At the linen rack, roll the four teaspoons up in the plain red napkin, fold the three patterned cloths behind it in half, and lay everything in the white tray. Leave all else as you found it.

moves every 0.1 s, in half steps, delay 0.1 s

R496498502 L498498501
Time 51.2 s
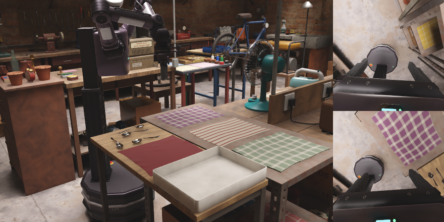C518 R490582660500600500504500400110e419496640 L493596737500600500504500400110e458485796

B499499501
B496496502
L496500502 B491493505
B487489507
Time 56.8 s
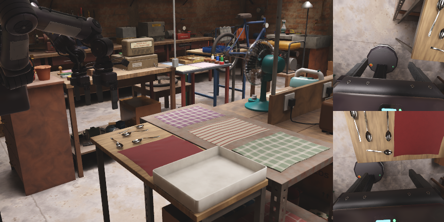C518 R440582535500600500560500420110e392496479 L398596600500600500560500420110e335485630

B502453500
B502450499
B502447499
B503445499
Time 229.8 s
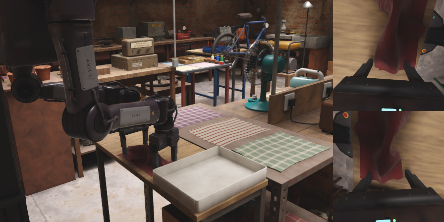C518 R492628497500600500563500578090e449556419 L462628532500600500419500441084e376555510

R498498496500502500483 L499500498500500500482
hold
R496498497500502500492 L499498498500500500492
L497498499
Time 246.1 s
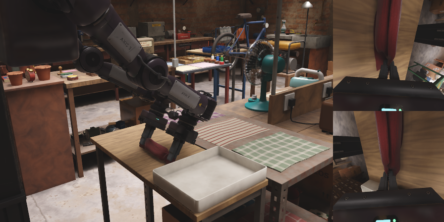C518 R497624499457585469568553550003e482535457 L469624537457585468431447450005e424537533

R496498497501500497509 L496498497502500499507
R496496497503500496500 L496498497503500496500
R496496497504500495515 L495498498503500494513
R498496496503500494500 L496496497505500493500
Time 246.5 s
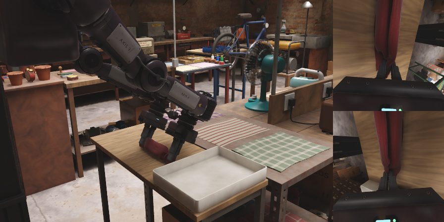C518 R497624500459586470569551551005e482536457 L469624537459586470430449449018e423538532

R498496496503500494500e497504495 L499494498505500493500
Re501500497 Le492508490
Le493508488
R496496497501500497506 L497498499502500499506e492510486
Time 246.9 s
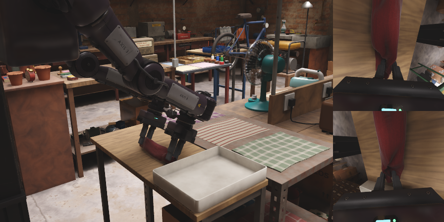C518 R497624499462588472571548552018e480538455 L469624537462588472429453448018e420541529

R500496500505500493500 L500496500505500493500e485512485
R501494502509500488506 L500494500509500488506
R503490501513500482500 L504492503514500483500
R504490503515500478506 L505490504514500481506
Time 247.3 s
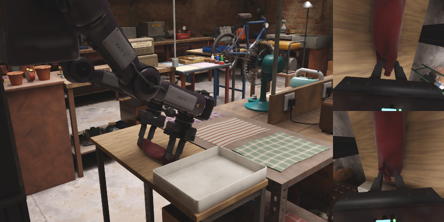C518 R498623500468592476574540554030e477540453 L470624538468592477426461446030e416544524

R505490504515500478500 L505490504515500478500
R506490503515500478504e471530456 L506490506517500477504e450526491
R509490504517500477500e476530447 L507490508517500477500
R508490507518500479504e487524439 L508492507515500478504
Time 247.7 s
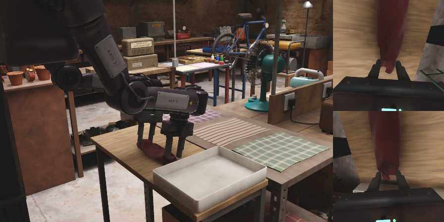C518 R500621501485598488579519558040e469548445 L471622539484598489421481442040e407550521

R508492507517500477500 L508492507514500476500
R508492507517500477504 L508492507516500475504
R508492507516500480500 L508492507515500478500
R508490507514500481500 L507490505514500481500
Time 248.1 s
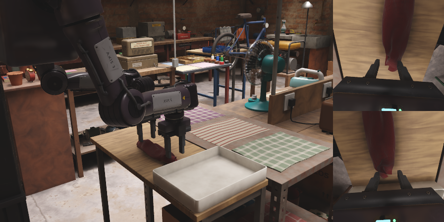C518 R502620503502600501581498559048e468552430 L474620541502600502419503441048e394553526

R510486506513500482500 L510488506513500482500
R510484506512500484500 L508486507512500484500
R508480507513500486500 L508480507510500485500
R507478505510500485500 L508476507510500485500
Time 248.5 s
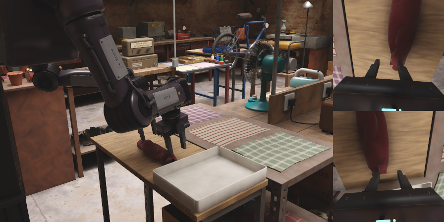C518 R504617504515598510580482558048e474551419 L476617543515598512421519442048e384551535

R509474504510500485500 L507474505510500485500
R508470507511500487500 L507472505508500486500
R506468506509500488500 L507470505507500487500
R507468505508500489500 L506466506508500489500
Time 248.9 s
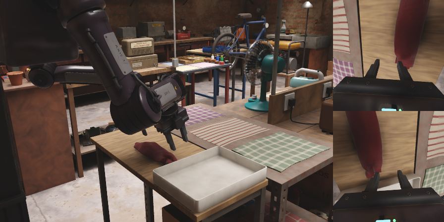C518 R506611506525595518577469556048e478548412 L478612544525595518423531444048e379549541

R507464505508500489500 L506464506508500489500
R507462505507500492500 L508462507507500492500
R507458505505498493500 L507458505505500493500
R506462503503500494500 L507460505505500493500
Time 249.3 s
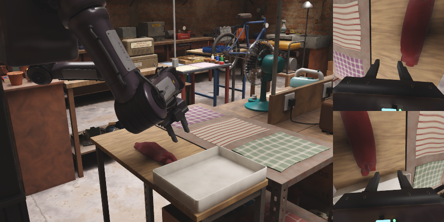C518 R508603507532592523574460554048e482546409 L480603545532592523426540446048e376547545

R503478501503500496500 L502478504
R500492500 L498492501
hold
hold
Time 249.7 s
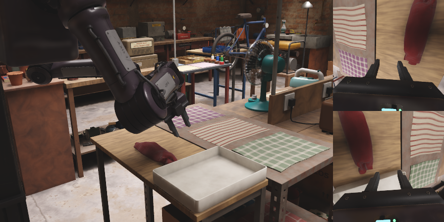C518 R509599508534591525573458554048e482546408 L481599546534591525427542447048e376547546

R508488514 L514486508
R520474528498500501503 L528474517499500503503
R525470532497500504500 L534472520497500504500
R524474530497500504500 L531474519497500504500
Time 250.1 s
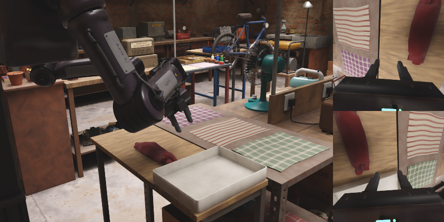C518 R512595512533591524573459554048e480547413 L485596549533591524426541446048e380548543

R523476529496500505500 L528476519497500504500
R522478527496500505504 L528478517496500505500
R519482526496500505500 L526482518497500506500
R520488523497502506500 L525488516497500506500
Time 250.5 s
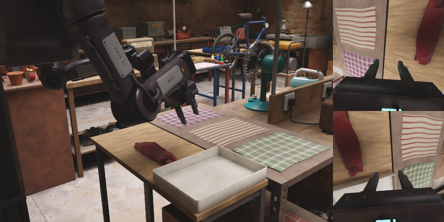C518 R517591519530593521575463555052e476549426 L492591553530593521425537445051e390550536

R521492522495502507500 L525492516495500507500
R521494521495500507500 L525494516495500507500
R521494521493500508500 L525494516493500508500
R519494522491500509500 L524494514492500511500
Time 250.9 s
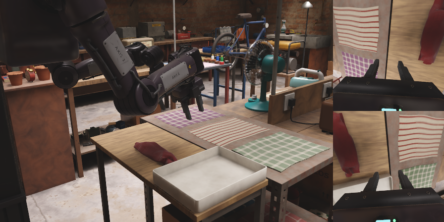C518 R522590524524595517577470556052e476547437 L498590557524595518423530444051e401549533

R518494520491500512500 L523494513493500513500
R519496517492500514500 L522496515492498514500
R517496518492500514500 L519496514489500513500
R517496518489500513500 L518496513490500515500
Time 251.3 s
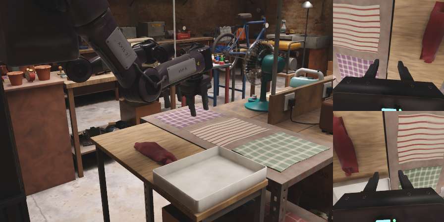C518 R527589529514598510580482558052e478542449 L503590561514598511421518442051e414544532

R516496516488500516500 L518496513491500516500
R516496512488500516500 L517496511490500515500
R508496507 L510496506493500508500
hold
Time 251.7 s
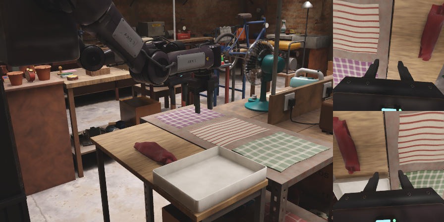C518 R531589533503600502581497559052e484532460 L508589564503600502419504441051e425535535

R495496496500500500500
hold
L496498497500500500500
hold
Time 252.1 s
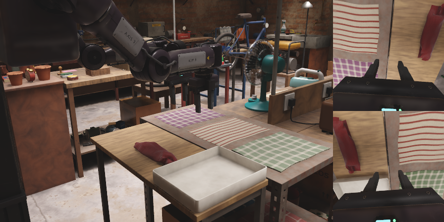C518 R531589532503600501581497559052e484531461 L508589564503600502419504441051e426534535

hold
B504500500
B510500500
B518500500
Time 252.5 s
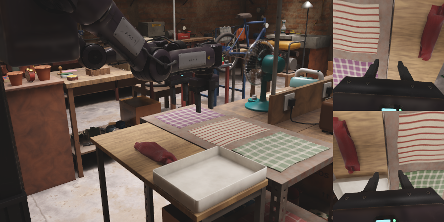C518 R531588533503600501581497559052e485531461 L508589564503600502419504441051e427534536

B525500500
B531500500
B535500500
B538500500
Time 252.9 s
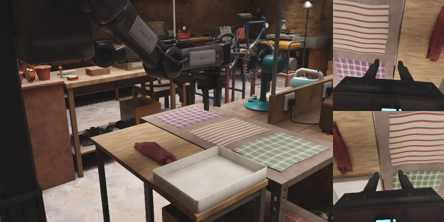C518 R541589540503600501581497559052e494530467 L518589572503600502419504441051e435533542

B541500500
B542500500
B541500500
B540499500
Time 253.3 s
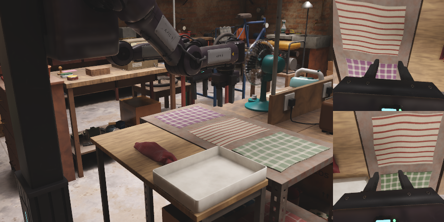C518 R556589551503600501581497559052e508531478 L533589582503600502419504441051e450534552

B537499500
B533500500
B528500500
B522500500
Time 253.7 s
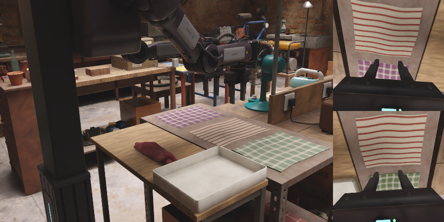C518 R569589561503600501581497559052e521531487 L546590592503600502419503441051e463534562

B514500500
B507500500
hold
hold
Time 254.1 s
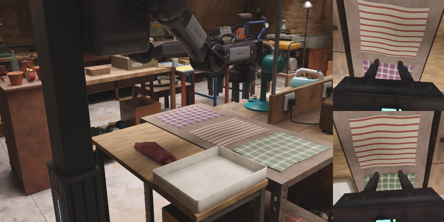C518 R574589564503600501581497559052e526531492 L550589595503600502419504441051e469534566

hold
hold
R500500500
hold
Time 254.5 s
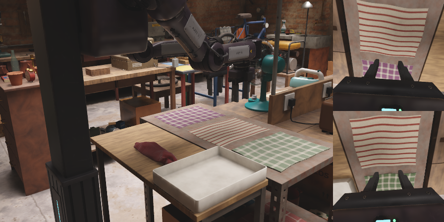C518 R573589563503600501581497559052e527531492 L550589595503600502419504441051e469534566

hold
hold
hold
R498500496 L496500497
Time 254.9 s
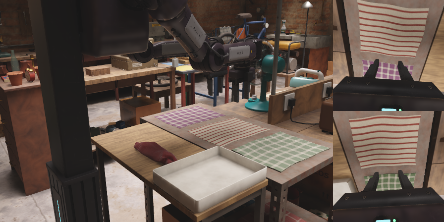C518 R573589564503600501581497559052e527531492 L550589595503600502419504441051e469534566

R498512496e508506502 L497512499e505506509
R499526498e506522503 L497526499e504522507
R499538498e505532502 L497538499e504532507
R496546497e509532500 L499546498e503534510
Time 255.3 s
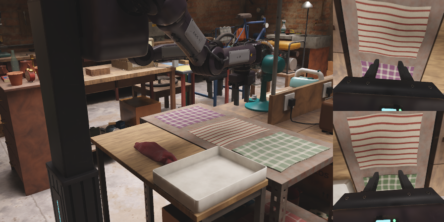C518 R573593564503600501581497559052e527534491 L550594595503600502419504441051e469537566

R496548497e509534500 L497546499e503534510
R498540496e507534501 L496540497e504534507
R498534496e506534503 L496536497e505534504
R496536497e506534503 L496538497e505534504
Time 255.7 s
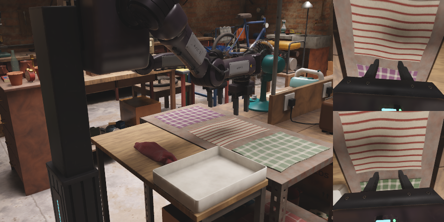C518 R573604564503600501581497559052e527543491 L550604595503600502419504441051e468546567

R496540497e506534503 L498540496e504534507
R496540497e506534503 L498538496e506534506
R499536498e506534503 L497536499e505536504
R499536498e505534504 L497536499e505536504
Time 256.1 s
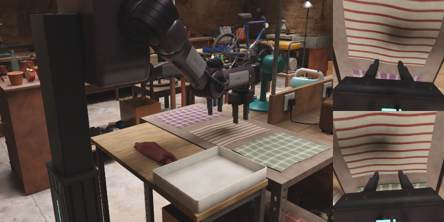C518 R573613563503600501581497559052e528552491 L550614595503600502419504441051e468555567

R496530497e505534504 L496532497e506534503
R496518497e503528505 L498518496e507526501
L498504496
hold
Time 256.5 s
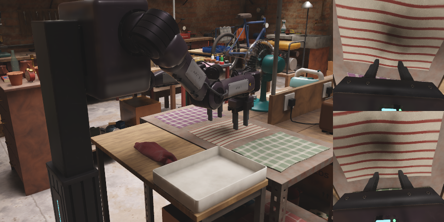C518 R573619564503600501581497559052e527561492 L550620595503600502419504441051e469564566

hold
R496500497
hold
R497502499 L497502499
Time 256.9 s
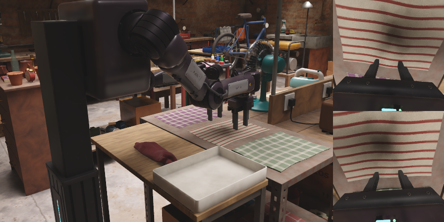C518 R573619564503600501581497559052e527561492 L550619595503600502419504441051e469564566

R496514497498500501500 L500512500499500503500
R496524497499500503500 L500522500497500504500
R497524499499500503500 L498522501
R499520498499500503500 L498520501498500501500
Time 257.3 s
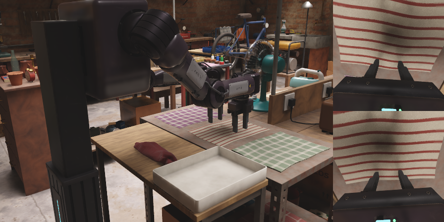C518 R573623564501600501581498559052e528561491 L550623595501600501419501441051e469562568

R496516497499500503500 L498516501498500501500
R495514496 L497512499
R496508497 L496510497
R496506497 L496506497
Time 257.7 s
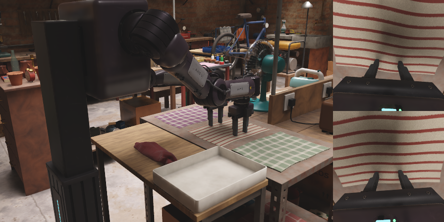C518 R573627564500600500581500559052e529559492 L550627596500600500419500441051e470561570

R496506497 L496504497
R496504497 L496504497
R496504497 L498504496
hold
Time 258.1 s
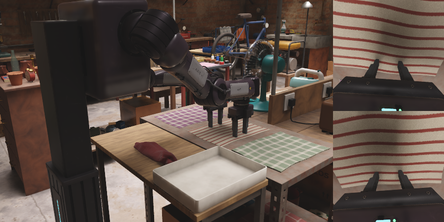C518 R573628564500600500581500559052e529559491 L550628596501600500419501441051e469561570

hold
R496506497500500500496 L496504497500500500497
hold
R498506496500500500490 L498504496500500500493
R496506497500500500490
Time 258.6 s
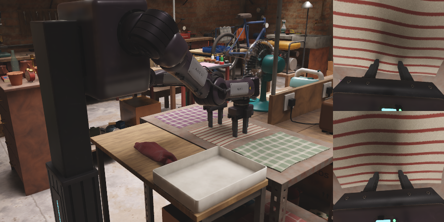C518 R573628564500600500581500559052e530559492 L550628596500600500419500441051e470561570

R496506497500500500490
R498506496500500500490
hold
hold
R498506496500500500497 L497504499500500500496
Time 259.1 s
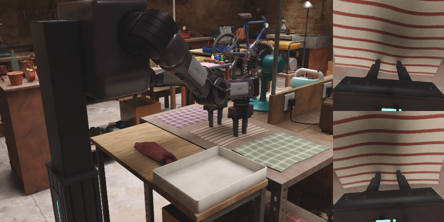C518 R573628564500600500581500559042e530559492 L550628596500600500419500441044e470561570

hold
hold
hold
hold
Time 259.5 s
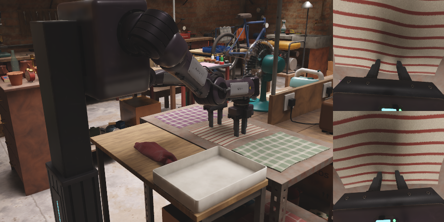C518 R573628564500600500581500559038e530559492 L550628596500600500419500441040e470561570

hold
R496506497500500500496 L496504497500500500496
hold
hold
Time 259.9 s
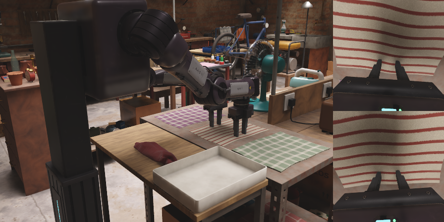C518 R573628564500600500581500559039e530559492 L550628596500600500419500441036e470561570

hold
hold
hold
R495506496500500500496 L498504496500500500495
hold
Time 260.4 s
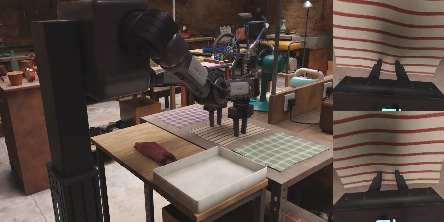C518 R573628564500600500581500559032e530559492 L550628596500600500419500441036e470561570

hold
hold
hold
hold
R496506497501500502496 L496504497500500500496
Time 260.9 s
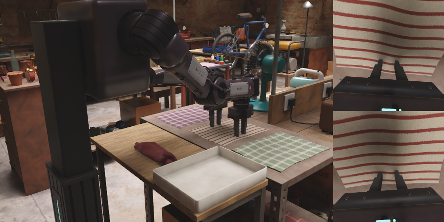C518 R573628564500600500581500559032e530559492 L550628596500600500420500441032e470561570

hold
R496506497500500500496
hold
hold
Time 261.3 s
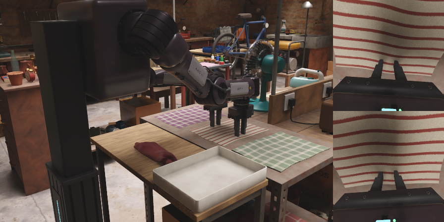C518 R573628564500600500581500559029e530559492 L550628596500600500420500441028e470561570

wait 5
R495508496500500500495 L497506499498500501495
R495508496498500501490 L497506499498500501490
L496506497500500500490
L496506497500502500490
hold
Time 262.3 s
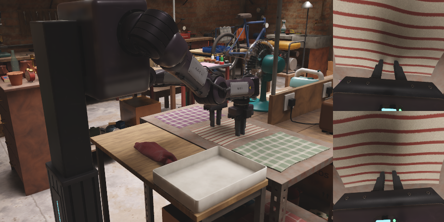C518 R573628564500600499581500559020e530558492 L550628596500600500420500440025e470560570

R496508497501500502496 L497506499500500500496
hold
R495508496 L496506497
R495508496500500500496 L496506497498500501496
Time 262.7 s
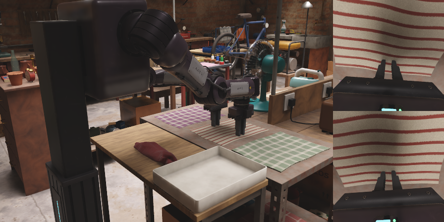C518 R573628564500600500581500559016e530558492 L550628596500600500419500441016e470560570

hold
hold
L496506497500500500500
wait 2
R495502496 L496500497
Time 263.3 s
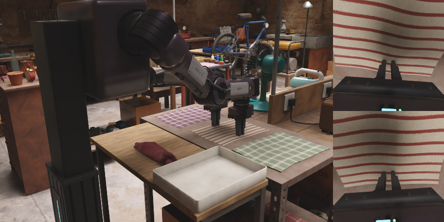C518 R573628564500600500581500559013e530559492 L551628596500600500419500441012e470560570

R497494495 L496492497
R498490496 L496488497
R496488497500500500522 L495488496502500499522
R494490497 L495490496
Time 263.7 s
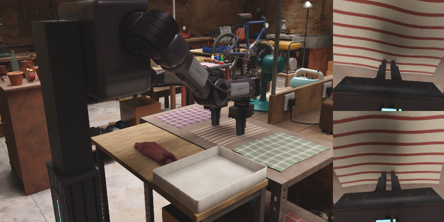C518 R574627564500600500581500559012e530559492 L551627596500600500419500441012e470561570

R494494497
hold
hold
hold
